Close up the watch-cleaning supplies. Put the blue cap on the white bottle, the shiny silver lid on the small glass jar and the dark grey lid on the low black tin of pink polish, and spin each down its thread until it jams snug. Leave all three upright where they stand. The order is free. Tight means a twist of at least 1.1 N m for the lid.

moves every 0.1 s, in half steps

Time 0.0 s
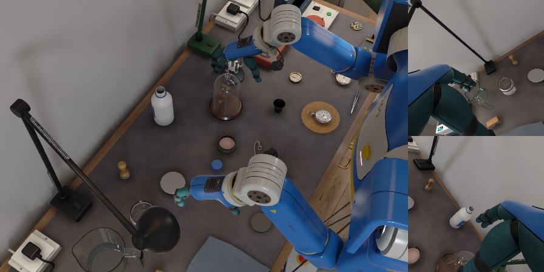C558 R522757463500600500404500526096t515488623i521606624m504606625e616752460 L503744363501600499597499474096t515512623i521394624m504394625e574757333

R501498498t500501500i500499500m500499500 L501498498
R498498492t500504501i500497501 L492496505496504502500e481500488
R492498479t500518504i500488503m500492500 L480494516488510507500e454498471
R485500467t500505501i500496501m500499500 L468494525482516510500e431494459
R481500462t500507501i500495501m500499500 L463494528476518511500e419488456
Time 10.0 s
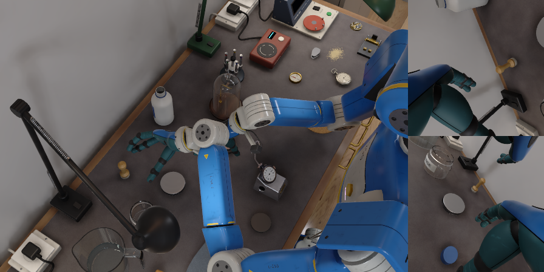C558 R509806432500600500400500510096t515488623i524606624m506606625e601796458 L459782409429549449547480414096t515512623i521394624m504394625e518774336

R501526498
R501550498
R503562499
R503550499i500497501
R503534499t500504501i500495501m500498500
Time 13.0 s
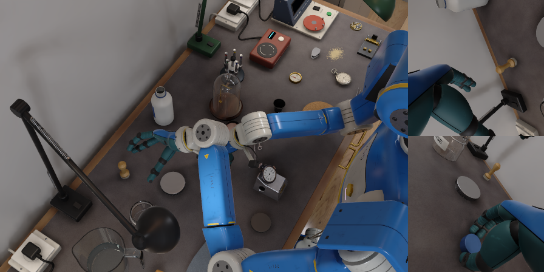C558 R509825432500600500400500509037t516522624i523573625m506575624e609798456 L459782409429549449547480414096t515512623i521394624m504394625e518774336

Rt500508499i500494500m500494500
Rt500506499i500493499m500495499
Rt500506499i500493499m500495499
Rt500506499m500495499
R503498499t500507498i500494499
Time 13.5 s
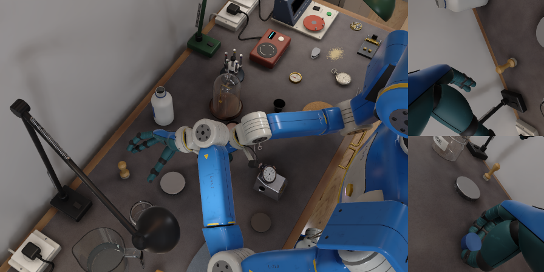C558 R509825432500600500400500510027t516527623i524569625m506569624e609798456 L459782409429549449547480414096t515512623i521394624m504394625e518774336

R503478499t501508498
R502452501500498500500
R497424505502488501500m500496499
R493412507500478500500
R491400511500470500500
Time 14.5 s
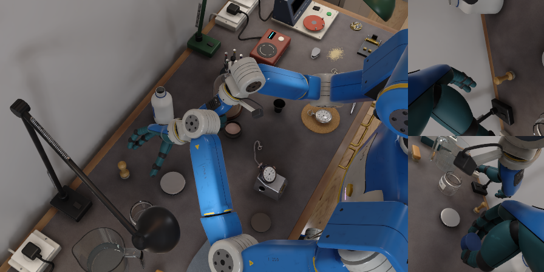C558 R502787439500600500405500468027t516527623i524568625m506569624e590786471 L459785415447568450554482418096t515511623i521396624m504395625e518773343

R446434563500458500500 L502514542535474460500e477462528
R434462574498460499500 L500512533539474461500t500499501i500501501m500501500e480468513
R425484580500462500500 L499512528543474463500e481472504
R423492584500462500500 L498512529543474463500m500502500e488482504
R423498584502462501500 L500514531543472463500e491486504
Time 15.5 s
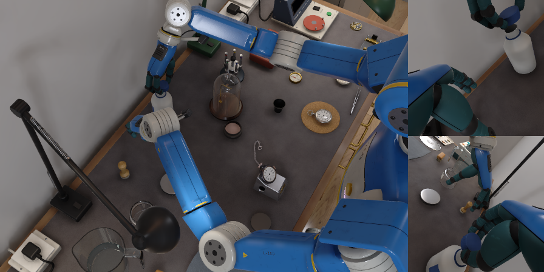C558 R469782475501600499440500420027t516527623i524568625m506569624e560753479 L462795435513599503579492439095t515508624i521399625m504398625e513765347

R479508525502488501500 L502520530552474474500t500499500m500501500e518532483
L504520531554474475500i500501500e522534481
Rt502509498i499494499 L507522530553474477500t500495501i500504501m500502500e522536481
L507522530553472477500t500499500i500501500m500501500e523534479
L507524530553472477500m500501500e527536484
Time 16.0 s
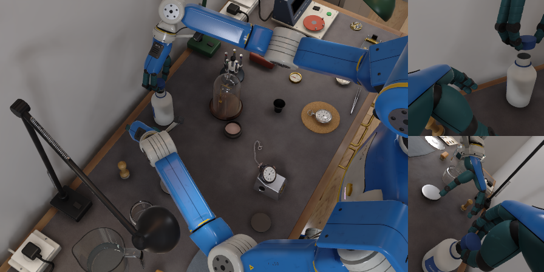C558 R467783477500600500443500418027t516527623i524568625m506569624e556748477 L463800443525587543588498453089t516505625i521402626m504399625e518773342

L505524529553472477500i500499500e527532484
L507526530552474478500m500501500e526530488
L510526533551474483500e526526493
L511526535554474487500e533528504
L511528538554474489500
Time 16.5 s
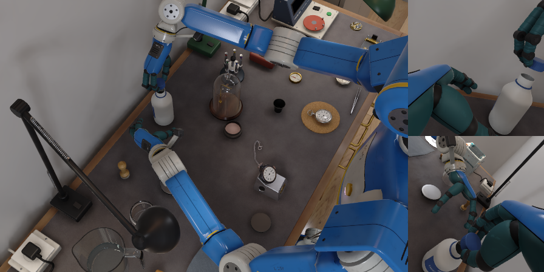C558 R467783477500600500443500418027t517527623i524568625m506569624e556748478 L464805453523556579596499473090t516506625i521400626m504400625e525780339

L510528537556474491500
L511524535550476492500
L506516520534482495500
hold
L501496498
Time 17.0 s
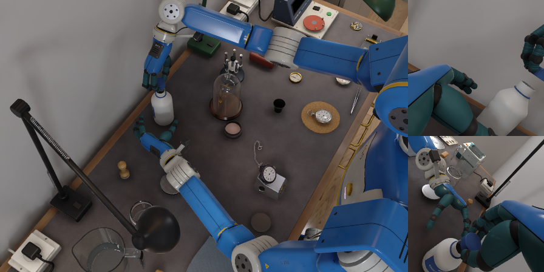C558 R467783477500600500443500418027t517527623i524568625m506569624e556748477 L465810460512526596599500488090t516506625i521401626m504400625e532784345

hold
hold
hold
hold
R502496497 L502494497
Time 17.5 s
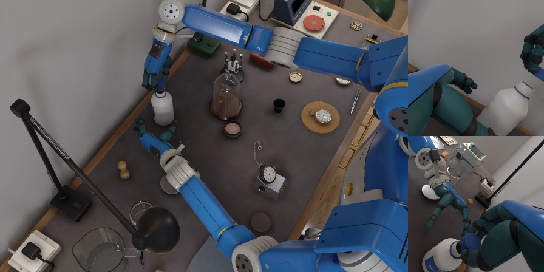C558 R467783477500600500443500418027t517527623i524568625m506569624e556748477 L465810460512526596599500488090t516506625i521401626m504400625e532785345

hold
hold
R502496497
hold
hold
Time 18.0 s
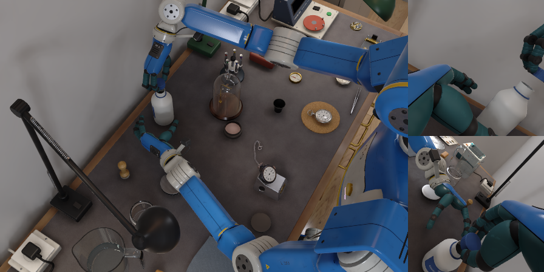C558 R467783477500600500443500418027t517527623i524568625m506569624e556748477 L465809460512526596599500488090t516506625i521401626m504400625e532785345

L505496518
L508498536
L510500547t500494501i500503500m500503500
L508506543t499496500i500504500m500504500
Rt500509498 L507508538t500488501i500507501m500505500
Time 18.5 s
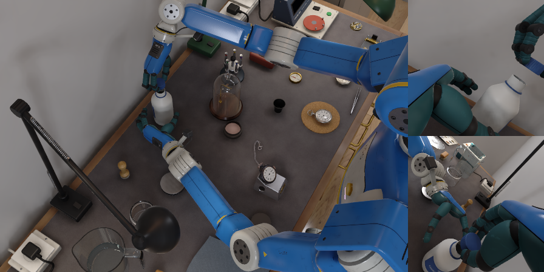C558 R467783477500600500443500418027t517527623i524568625m506569624e556748477 L466811468512526596599500488082t515501625i521404626m504403625e531781352

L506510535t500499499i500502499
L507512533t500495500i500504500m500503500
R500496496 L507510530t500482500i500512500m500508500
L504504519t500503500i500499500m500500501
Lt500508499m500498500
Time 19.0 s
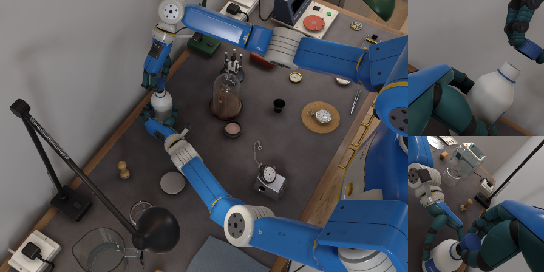C558 R467783477500600500443500418027t516527623i524568625m506569624e556748477 L467814476511526596599500488069t515493625i521411626m504409626e528773362

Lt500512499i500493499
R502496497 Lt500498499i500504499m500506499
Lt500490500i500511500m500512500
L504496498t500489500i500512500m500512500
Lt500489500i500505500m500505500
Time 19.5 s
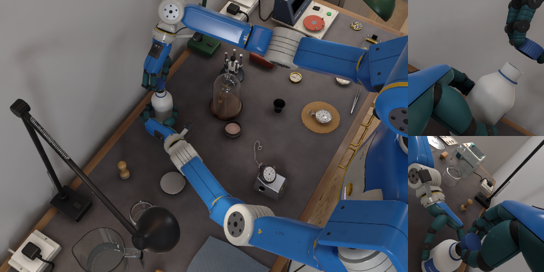C558 R467783477500600500443500418027t516527623i524568625m506569624e556748477 L467814476511526596599500488060t515492625i521417625m504417625e528773362

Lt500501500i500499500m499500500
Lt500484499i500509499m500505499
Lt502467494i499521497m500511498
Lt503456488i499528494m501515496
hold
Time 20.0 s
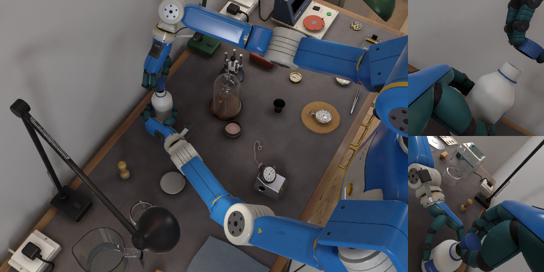C558 R467783477500600500443500418027t516527623i524568625m506569624e556748477 L467814476512526596599500488055t516488624i521418625m504417625e528773362

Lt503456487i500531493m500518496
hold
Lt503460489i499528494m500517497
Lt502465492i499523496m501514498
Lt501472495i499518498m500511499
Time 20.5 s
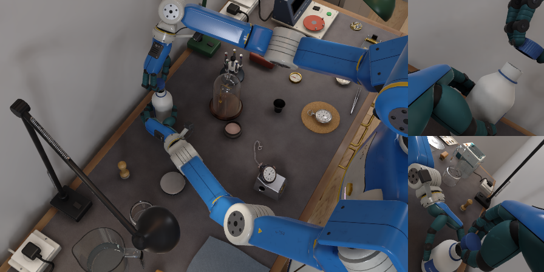C558 R467783477500600500443500418027t516527623i524568625m506569624e556748477 L467814476512526596599500488055t516489625i521419625m504418625e528773362

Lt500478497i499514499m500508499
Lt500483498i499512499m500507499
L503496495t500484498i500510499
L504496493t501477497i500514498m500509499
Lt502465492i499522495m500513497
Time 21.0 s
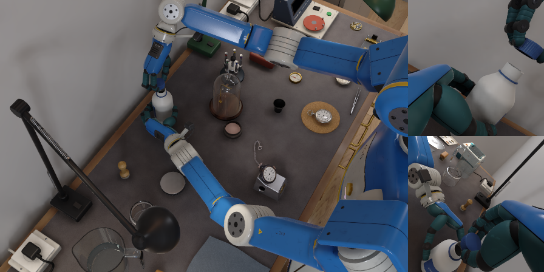C558 R467783477500600500443500418027t516527623i524568625m506569624e556748477 L467814476512526596599500488057t515490625i521419626m504418625e528773362

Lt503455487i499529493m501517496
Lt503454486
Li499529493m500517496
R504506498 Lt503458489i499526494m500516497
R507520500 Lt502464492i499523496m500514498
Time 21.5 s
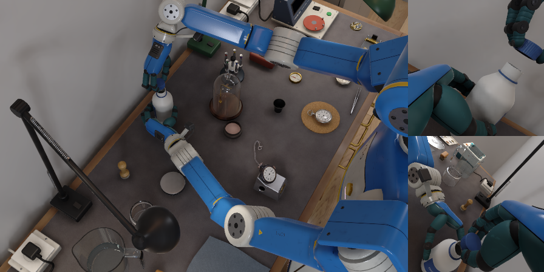C558 R468783477500600500443500418027t516527623i524568625m506569624e556748477 L467814475512526596599500488055t516489625i521420625m504419625e528773362

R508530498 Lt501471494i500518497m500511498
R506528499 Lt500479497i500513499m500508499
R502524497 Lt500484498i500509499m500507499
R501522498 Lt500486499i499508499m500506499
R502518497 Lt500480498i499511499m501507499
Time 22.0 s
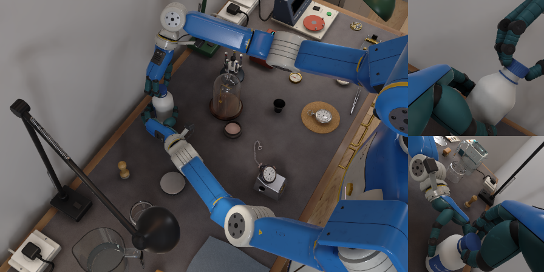C558 R468790477500600500443500418027t516527623i524568625m506569624e557751477 L467814475512526596599500488057t515491624i521420626m504419625e528773362

Lt501469495i499518497m501511498
Rt501510498i498494499m501497500 Lt503455488i499527494m500515496
Lt503453486i499529493m500517496
Lt503453486
R501502498500506500500t502514497i499492498m500495499 Lt503457488i500527494m501516497
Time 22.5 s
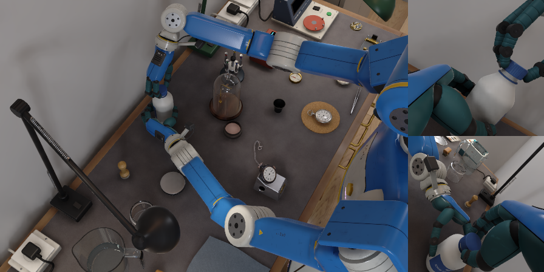C558 R468791477500600500443500418027t516527624i523568625m507569625e557752477 L467814475512526596599500488055t515489625i521420625m504419625e528773362

R502502497500538500500t503526491i498485496m499488496 Lt502462491i500524495m501514497
R504502498500574500500t505538482i498479492m499482492 Lt501469494i499519497m500512498
R507502497500598500500t505539482i497479493 Lt501477497i499514498m500509499
R507502497500604500500t505539481i497477492m499481492 Lt500482498i499510499m500507499
R506502494500604500500 Lt500485499i500508499m500506499
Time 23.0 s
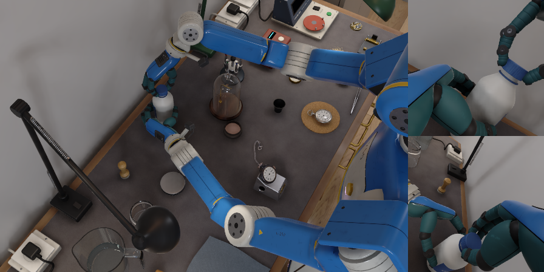C558 R469791477500600500406500467024t516528623i523568625m506568625e568764479 L467814475512526596599500488057t515491625i521420626m504419626e528773362

R503502495500604500500 Lt501483498i500510499m500507499
R502502494500604500500t505537483i497478492m500482493 Lt502472495i500516497m500510498
R502502494500604500500t504535485i497479493m500483494 Lt503458490i499525495m500515497
R503502495500606500500t504533486i498480494 Lt504452486i499529493m501517496
R503502495500604500500t504532486m500484494
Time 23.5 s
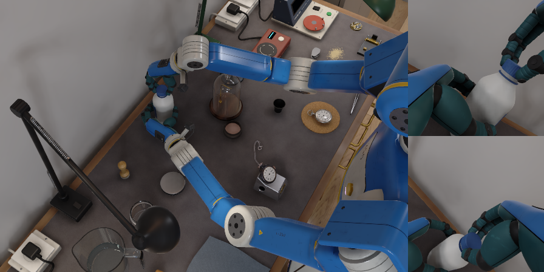C558 R469791476499600500412500548024t516529623i524568625m506568625e570771473 L467814475512526596599500488055t515490624i521421626m504419625e528773362

R500502496501606498500t504531487i498481494 Lt504455487i499527493
R500504496501604498500t504529488m499485494 Lt503460490i499524495m500514497
R500502496501606498500t503528489i496483494m499486495 Lt502467493i499520496m500512497
R502502494500606500500t503527490i497483495 Lt502474496i499515498m500509498
R500502496499604497500t503526490m500487495 Lt501481498i499510499m500507499
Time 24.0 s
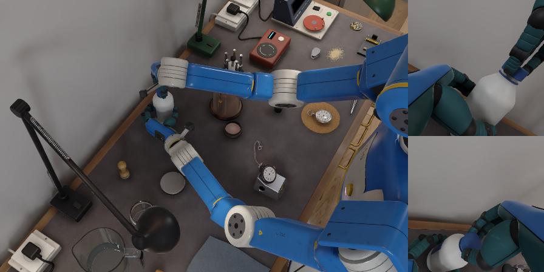C558 R469791476499600500477500597025t516528623i524568625m507568625e557768459 L467814475512526596599500488056t515491625i521420626m504419625e528773362

R500502496499604497500t503527490 L501496498t501484498i499508499m500506499
R500502496501596498500 Lt501484499
R500502496500588500500t504529489m499486495 Lt502476497i500513498m500508499
R503502495500570500500 Lt503463492i500521496m500512497
R503502495500540500500 Lt504452486i499528493m501516496
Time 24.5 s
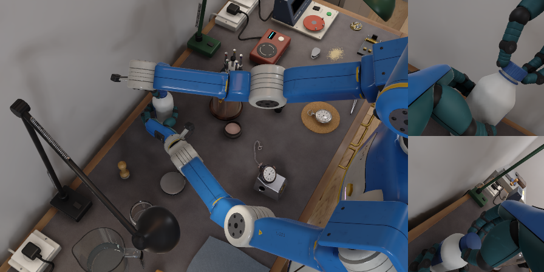C558 R468791476500600500544500590025t516528624i525567625m507568625e542749446 L467814475512526596599500488056t515491624i521421625m504419625e528773362

R505502496 Lt504452486i499528493m501517496
Lt504455487m500516496
Lt504459489i499525494m500515497
R504502498498502499500t503524492i497486496m499489497 Lt503465493i499521496m500512498
Rt501510498i499494499m500496499 Lt502473496i500516498m501510499
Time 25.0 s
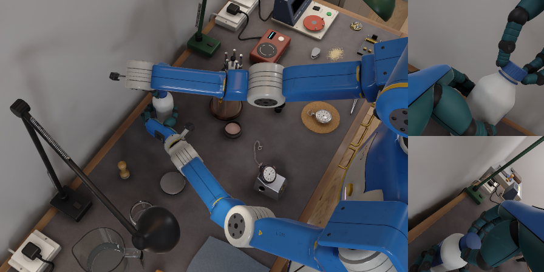C558 R468791476500600500546500589025t517528624i524568626m507568625e540746445 L467814475512526596599500488055t515490624i521421625m504419625e528773362

Rt500499500i500501500m500501500 Lt502481498i500510499m501507499
Rt500497500i500503500m500503500 Lt501485499i500508499m500506499
R502502497500500500500t500496500i500505500m500505500
Rt499489500i500509500m500510500 Lt502477497i499512498m500507499
Rt499491500i499509499m500507500 Lt503464493i499520497m500511498
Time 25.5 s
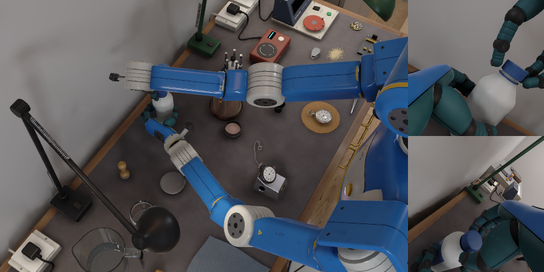C558 R468792476500600500547500588042t516519624i525576626m507576625e540746445 L467814475512526596599500488056t516491624i521420625m504419625e528773362

Rt499495500i499504499m500503500 Lt504452486i499528493m501516496
R504496498500496500500i499500500 Lt504452486
R504496500500474500500i500498500 Lt504454487
R503496502500446500500 Lt503459489i500526494m500515496
R505496503500424500500i500499500 Lt502465492i500522496m500513497
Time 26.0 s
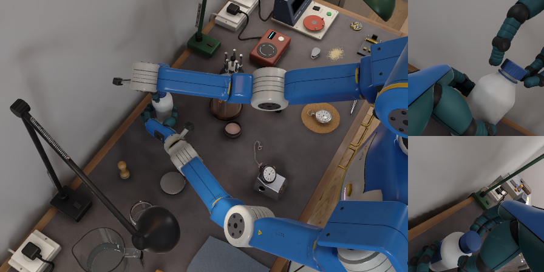C558 R468792476500600500527500596045t516517624i524577625m507577625e544753447 L467814475512526596599500488055t516490625i521420625m504419625e528773362

R503496502500406500500t499500500 Lt501472495i499516497m500510498
R504498500500394500500e572576562 Lt500479497i499512498m500508499
R503498499500388500500 Lt500483498i499510499m500506499
R503496499500386500500 Lt500484498i500509499
R501496498499388502500 Lt500479498i500511499m501507499
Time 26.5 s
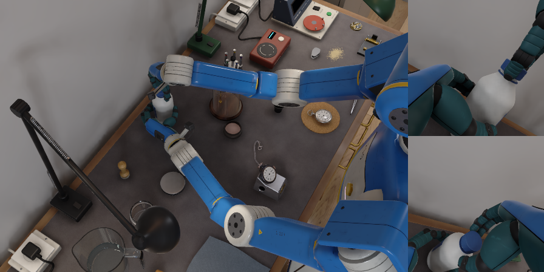C558 R469792476501600501444500583045t515517624i524577625m507577625e560770461 L467814475512526596599500488057t516491624i521420625m504419625e528773362

R501496498499386502500 Lt501469495i500518497m501511498
R501496498497388501500 Lt503456489i499526494m500515497
R500496500498386499500 Lt503454487i499528493m500517496
R500496500498388499500
R500496500499386502500 Lt502457488i499527494m501516496
